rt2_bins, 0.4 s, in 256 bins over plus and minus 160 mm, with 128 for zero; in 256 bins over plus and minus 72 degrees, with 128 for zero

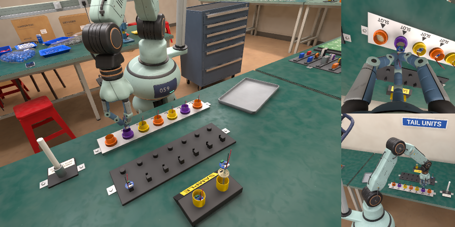R 348 -334 86, 3 -4 -100, 27 96 -3, 1, tips 0 -9 147, 7 4 147, -7 4 147. Base. Camera 853 -441 439, -72 40 -57, 54 84 -9

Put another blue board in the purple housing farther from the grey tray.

0 125 128 114 128 128 128 255 128 128 128 129 127 128 128 128 128 128 128 128
